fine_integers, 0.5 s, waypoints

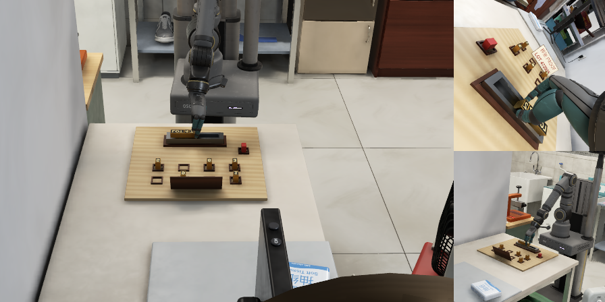R 414 2 48, 2 -14 -99, 100 6 1, 12, tips 14 20 104, 13 53 106, 6 38 52. Camera 1970 111 1000, -84 -1 -55, -3 100 3
41420,242,4820,20753,22070,-1383,1235,1409,2049,10435,1332,5262,10573,576,3827,5248

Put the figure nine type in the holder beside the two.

42409,142,6745,20799,22121,-1310,2768,1302,1209,10441,1332,6617,10575,526,3777,5931
